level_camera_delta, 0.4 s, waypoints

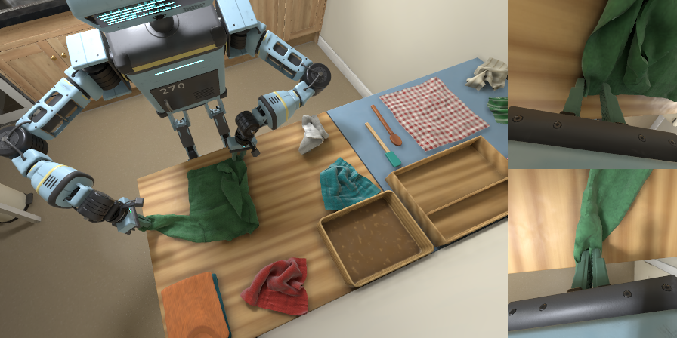R -433 838 237, 27 96 2, 49 -12 -86, 4. L -114 884 531, -27 96 -10, -89 -29 -36, 25. Base. Camera 1704, -4 88 47, 100 5 0

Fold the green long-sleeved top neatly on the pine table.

R500500500500500500502 L493501498502500494500 B500500500
